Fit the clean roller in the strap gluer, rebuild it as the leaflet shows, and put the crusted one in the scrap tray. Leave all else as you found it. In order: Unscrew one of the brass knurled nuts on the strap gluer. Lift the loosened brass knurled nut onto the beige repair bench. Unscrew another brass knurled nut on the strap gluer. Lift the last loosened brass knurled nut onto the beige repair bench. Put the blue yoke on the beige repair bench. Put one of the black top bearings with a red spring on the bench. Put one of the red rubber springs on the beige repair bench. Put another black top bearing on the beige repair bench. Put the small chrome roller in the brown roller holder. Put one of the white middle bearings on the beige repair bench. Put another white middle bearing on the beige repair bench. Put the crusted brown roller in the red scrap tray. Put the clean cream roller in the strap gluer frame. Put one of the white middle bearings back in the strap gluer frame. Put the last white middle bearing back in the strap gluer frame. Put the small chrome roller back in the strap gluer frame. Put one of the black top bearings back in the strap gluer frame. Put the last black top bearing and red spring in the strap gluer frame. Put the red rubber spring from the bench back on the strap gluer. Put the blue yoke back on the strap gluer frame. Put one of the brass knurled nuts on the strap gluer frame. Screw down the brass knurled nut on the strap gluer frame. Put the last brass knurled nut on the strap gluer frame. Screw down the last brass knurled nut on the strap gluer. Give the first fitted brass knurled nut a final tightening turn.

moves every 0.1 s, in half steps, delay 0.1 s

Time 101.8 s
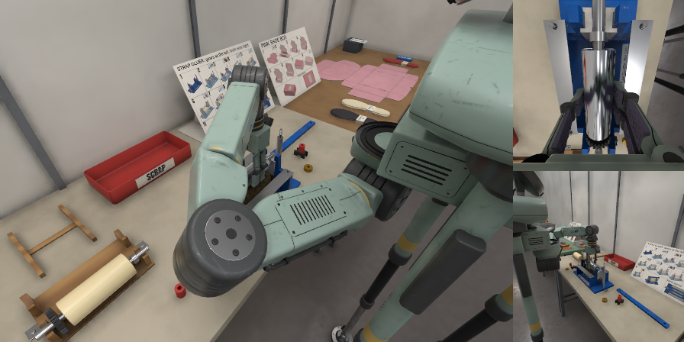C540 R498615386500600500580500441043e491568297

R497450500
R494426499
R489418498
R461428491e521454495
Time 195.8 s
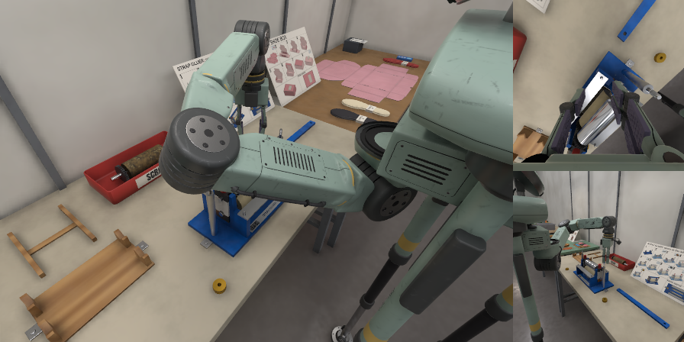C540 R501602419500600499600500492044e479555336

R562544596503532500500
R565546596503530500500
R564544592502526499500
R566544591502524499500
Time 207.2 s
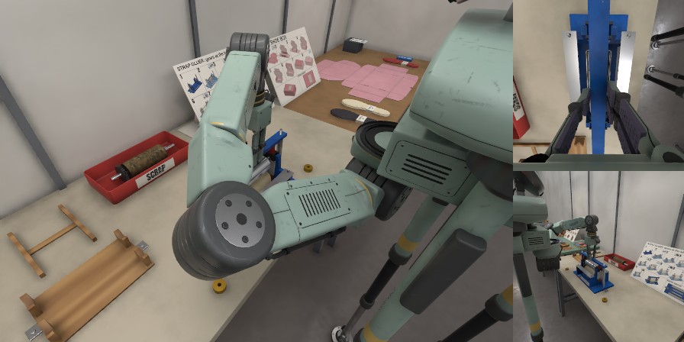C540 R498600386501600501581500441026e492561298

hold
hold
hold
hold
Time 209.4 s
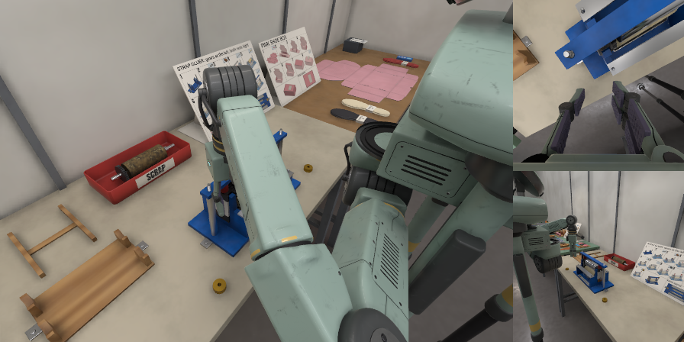C540 R490605340500600501587500550046e532578265

R474582423498454501500
R476580436498460501500
R484568457498470501500
R490552475498478501500e512558499
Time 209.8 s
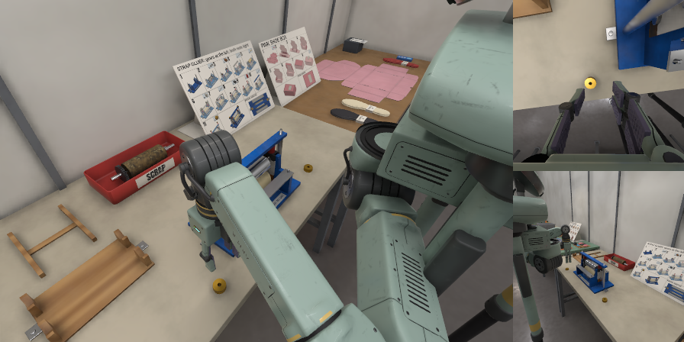C540 R484622324501600501565499576046e544589261

R496530491498488501500e497552502
R497512500e497518502
Re497504500
hold
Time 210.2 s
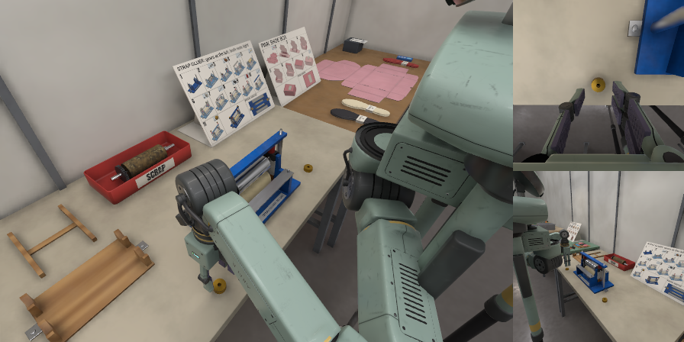C540 R484628322500600500559500581046e544595261

hold
hold
R500524500
R500544500e505544504
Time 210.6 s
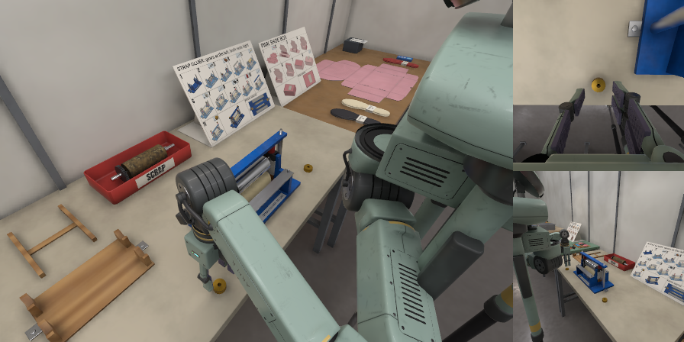C540 R484628322500600500559500581046e544597261

R500548500e504554505
R501544502e503554508
R500526500e502538506
R500508500e501512502
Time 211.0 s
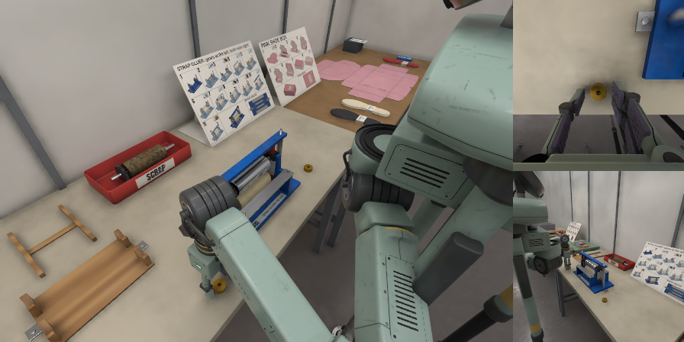C540 R484638322500600500559500581046e544607263

R500502500
hold
hold
R500500500500500500474
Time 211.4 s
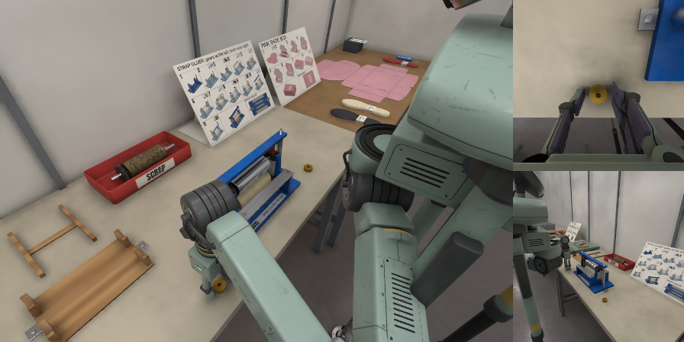C540 R484639322500600500559500581046e544607262

hold
hold
hold
hold
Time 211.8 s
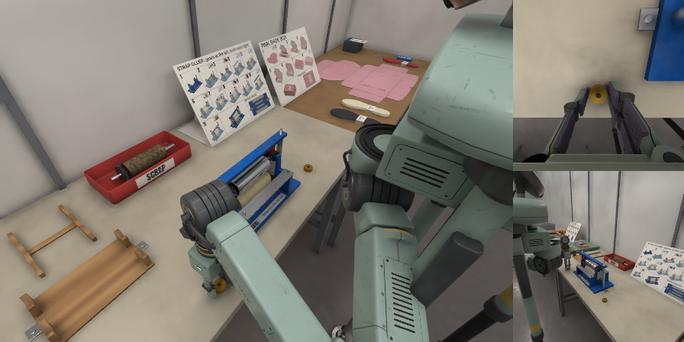C540 R484639322500600500559500581029e544607262

hold
hold
hold
hold
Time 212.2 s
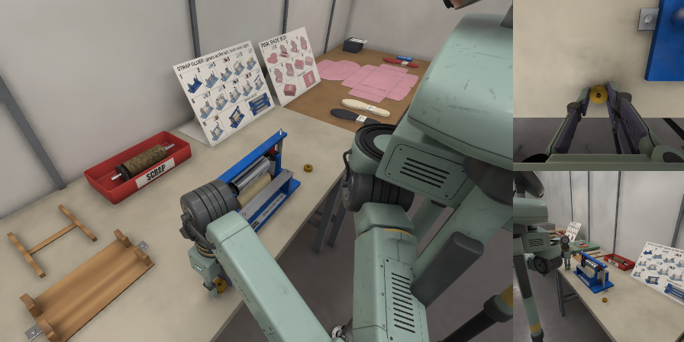C540 R484639322500600500559500581028e544607262

hold
R500474500500486500500e498466494
R500442503500466500500e496426491
R497410510500436500500e485404493
R496388515500410500500
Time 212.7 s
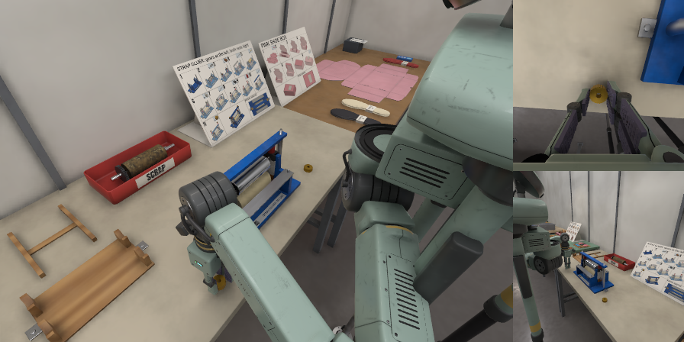C540 R483630323500600500543500590028e543594261

R496380525500398500500
R493378535500394500500
R491384546500394500500
R487392561502394499500
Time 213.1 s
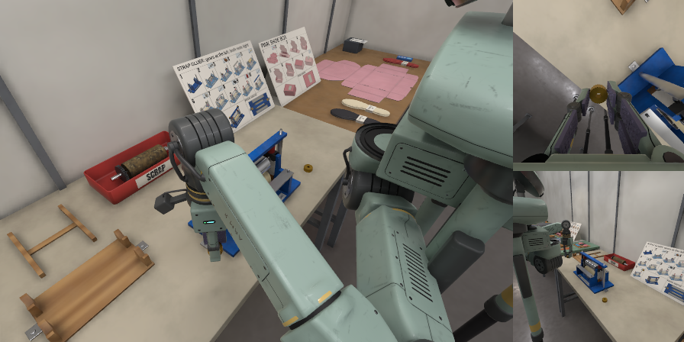C540 R482604329500600499467501594028e537567265

R485410578503396500500e458402551
R481430590501400502500e426450551
R483464592500408500500e412482549
R484500581500422500500e426494541
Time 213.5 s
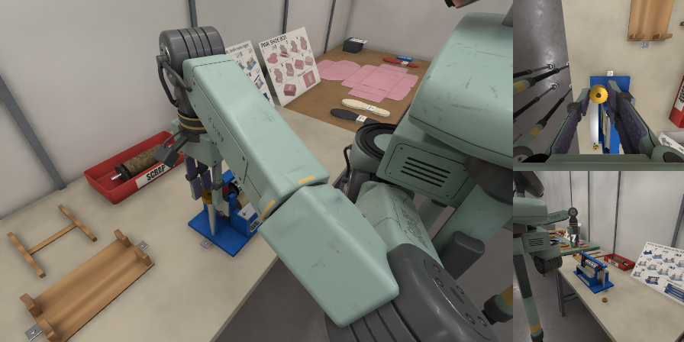C540 R479585347500600500411500545028e523552276

R490524554500444500500e456502525
R496536525503468500500e486508505
R497528507503484500500
R498512501
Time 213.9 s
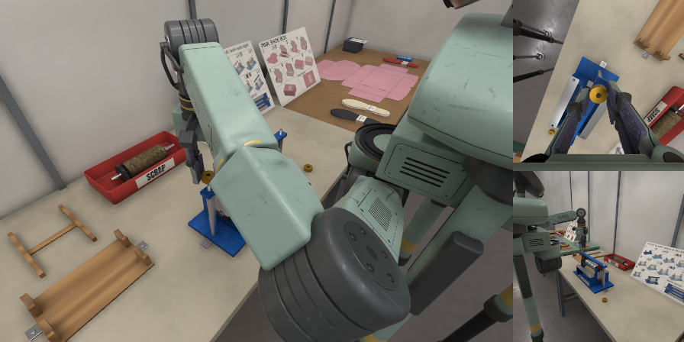C540 R477591357500600500400500510028e518553280

R500504500
hold
hold
hold
R500504500
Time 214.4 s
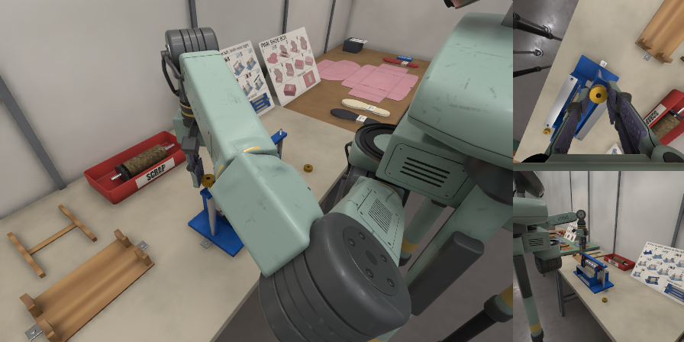C540 R477592357500600500400500509028e518553279

R500508500
R500510500
R500510500
R500512500
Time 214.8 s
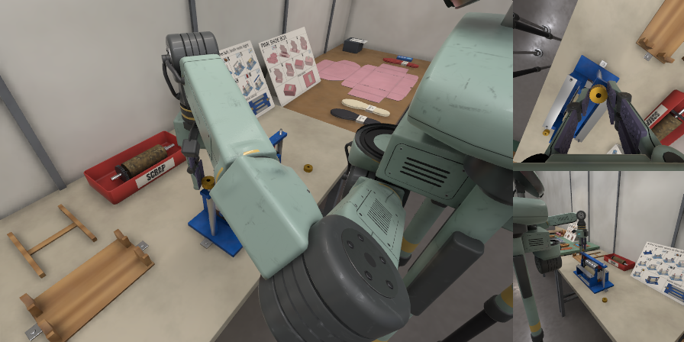C540 R477594357500600500400500509028e518554279

R500512500
R502508499
hold
hold
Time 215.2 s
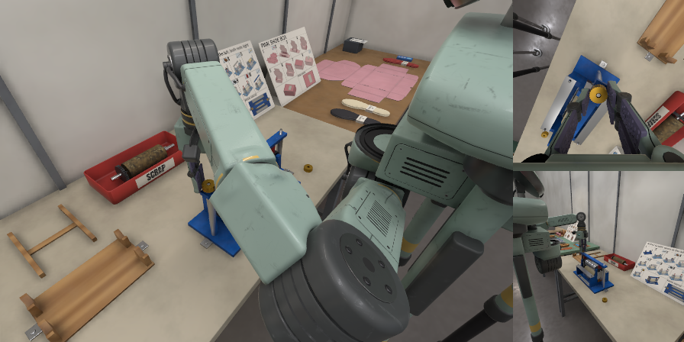C540 R477596357500600500400500509028e518555279

R501502502500550500500
R501502502500600500500e476536500
R500502500500618500500e490516500
R500502500500622500500e494508499
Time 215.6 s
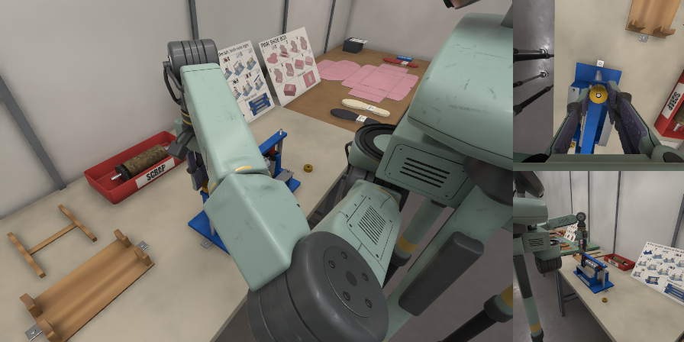C540 R477596357500600500430500571028e515559279

R500502500500618500500e497504500
R500502500500618500500e500500500
R501502502500616500500e503496500
R501502502500620500500e498502501
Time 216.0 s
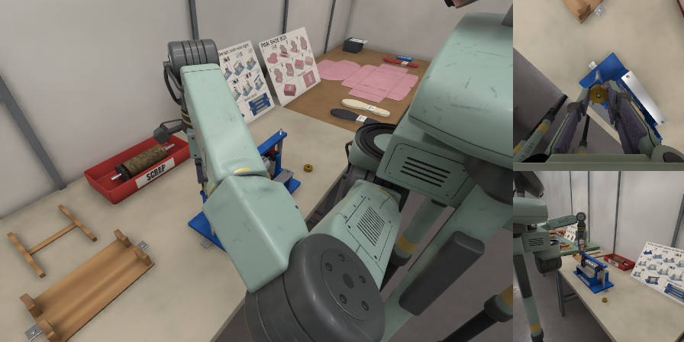C540 R477596357500600500500500600028e515559278

R500502500500620500500e498504501
R500502500500618500500e500502500
R501502502500618500500e502498499
R500502503500618500500e497502500
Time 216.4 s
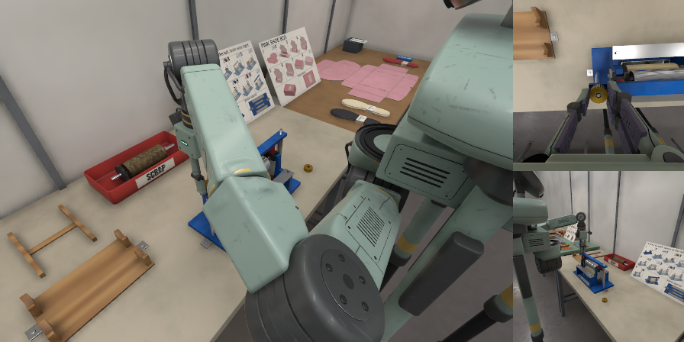C540 R477596357500600500578500562028e515559278

R500502503500620500500e498500501
R501502502500620500500e503496500
R501502502500618500500e501496502
R501502502500616500500e496506501
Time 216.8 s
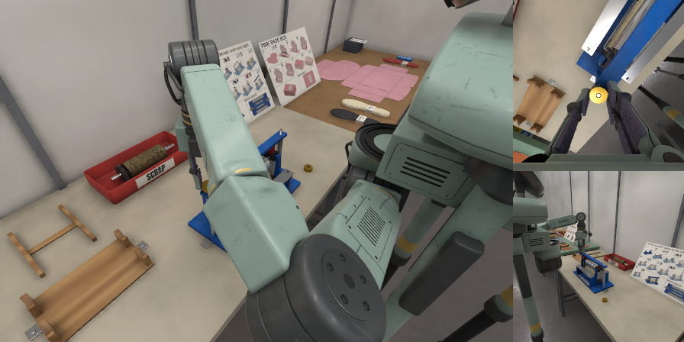C540 R476596357500600500597500477028e515559278

R501502502500618500500e497506500
R501502502500618500500e503496500
R501502502500616500500e501496502
R501502502499618498500e496504501
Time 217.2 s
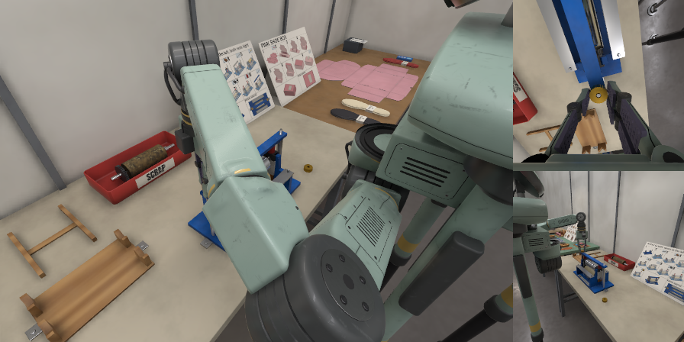C540 R476596357499600500542500409028e515559278

R501502502499616498500e497502502
R501502502500616500500e503496500
R501502502500616500500e493512500
R501502502499612498500e493508500
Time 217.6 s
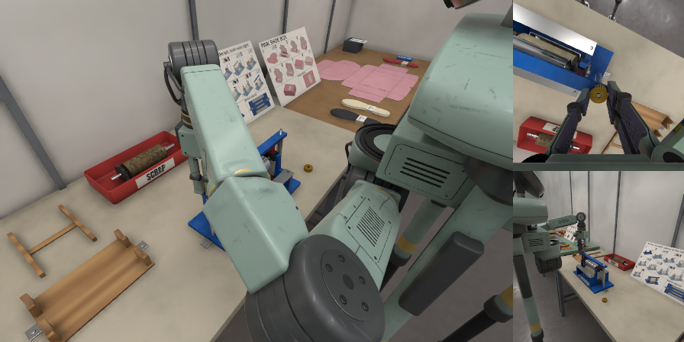C540 R476596357499600500456500410028e514561278

R501502502499570498500e500496500
R503502500500522500500
hold
hold
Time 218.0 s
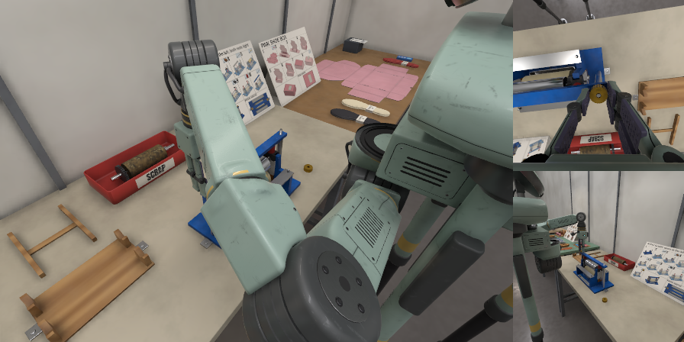C540 R476596357500600500431500428028e514560278

R500500500500500500500
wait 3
R501500502500494500514
R501502502500484500508
R501502502500446500500
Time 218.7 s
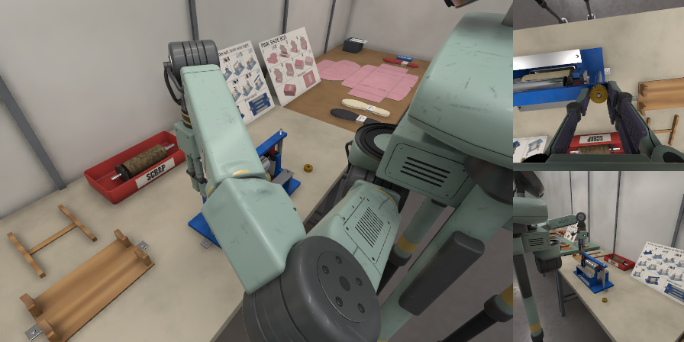C540 R477596357500600500435500424035e514560278

R500500500500404500500e534448503
R499498498500386500500e524462502
R500498500500384500500e504494499
R500500500500384500500e499504498
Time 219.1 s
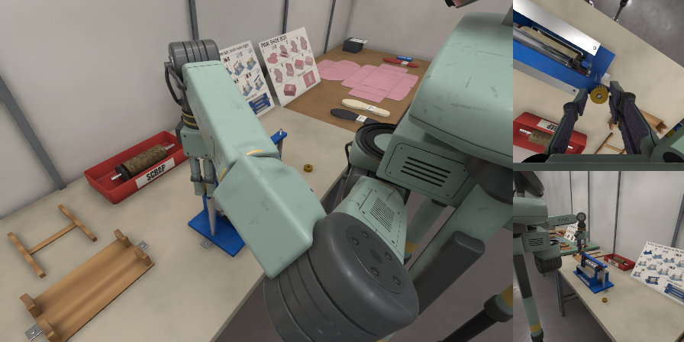C540 R477596357500600500509500400036e518553279

R500500500500386500500e500502500
R500500500500384500500e502498499
R500500500500384500500e499502498
R499500498500384500500e496508498
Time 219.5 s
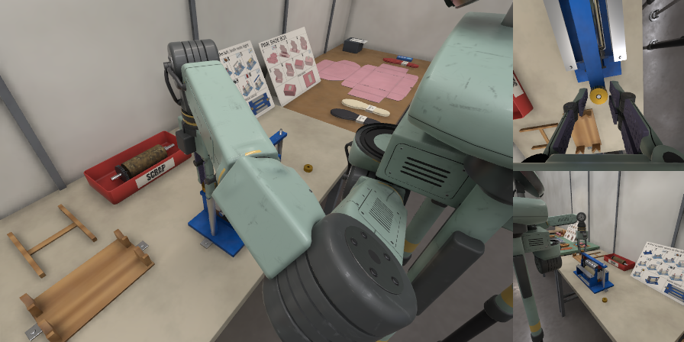C540 R477596357500600500583500444036e518553279

R500500500500386500500e500502500
R500500500500384500500e506492501
R500500500500382500500e503496500
R500500500500384500500e496506498
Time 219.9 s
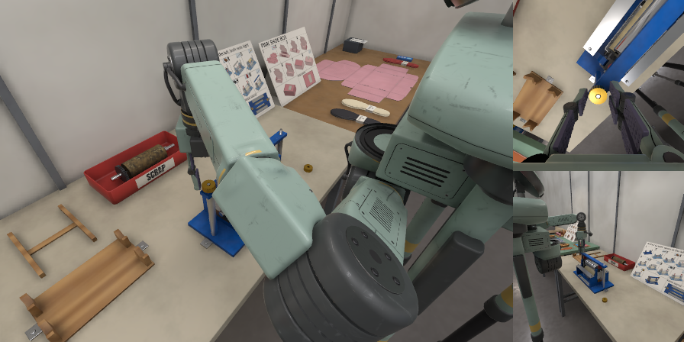C540 R477596357500600500596500528036e519553279

R500500500500384500500e500502500
R500500500498382501500e501496502
R500500500498384501500e499502498
R500500500500386500500e497504500
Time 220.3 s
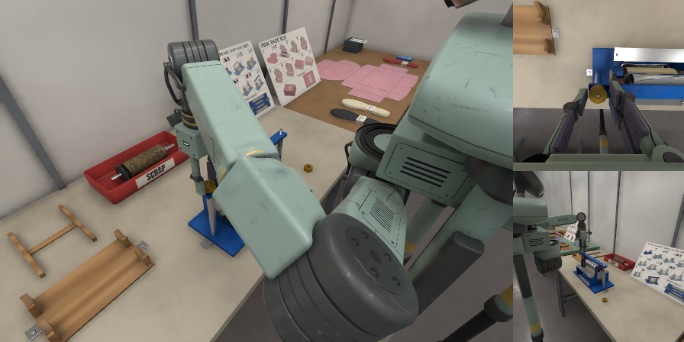C540 R477596357500600500539500592036e518553279

R500500500500384500500e497506500
R500500500500384500500e503496500
R500500500500386500500e502498499
R502500499500382500500e497504500
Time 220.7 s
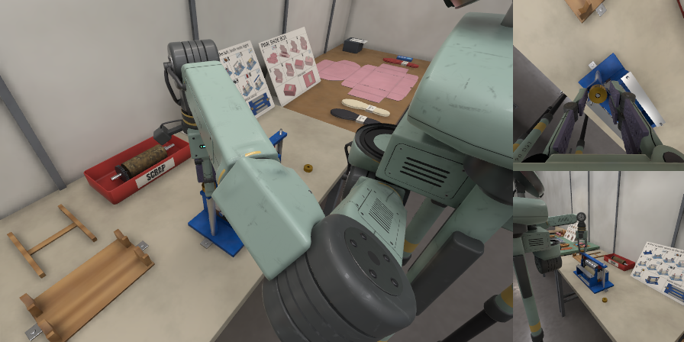C540 R477596357500600500453500588036e518553279

R500500500500386500500e497506500
R500500500500386500500e504492502
R500500500500390500484e504492502
R500500500500426500500e500498500
